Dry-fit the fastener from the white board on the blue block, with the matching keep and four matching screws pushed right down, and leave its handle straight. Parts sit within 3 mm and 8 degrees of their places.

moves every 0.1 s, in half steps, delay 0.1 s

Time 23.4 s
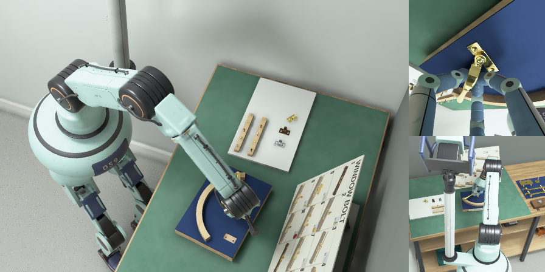C556 R517874440503590543400500509005t500480646i505502644m495504644e461767458

hold
R500500500500500500500
hold
hold
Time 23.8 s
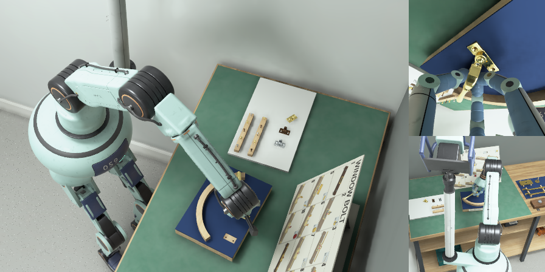C556 R517874440503590543400499509005t500480646i505502644m496504644e461767458

hold
R500500500500500500500
hold
Rm526484476
Ri474485476
Rt500518491i482489485m518488485
Rt500506498i496496497m504496497
Rt500499500i504500500m496501500
Rt500497500i506501500m493502500
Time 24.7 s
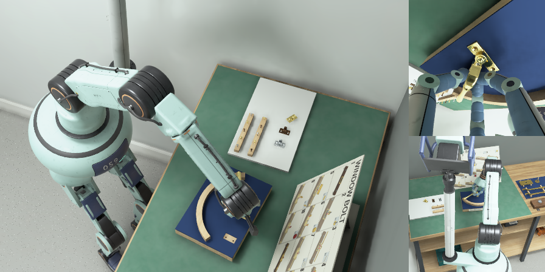C556 R517874440503590543400499508007t500478647i506502645m495504645e461767458

Rt500495499i508503500m491503500
Rt500494499i514508501m485507501
Rt500495500i512508502m488506502
Rt500501501i507506502m493504502
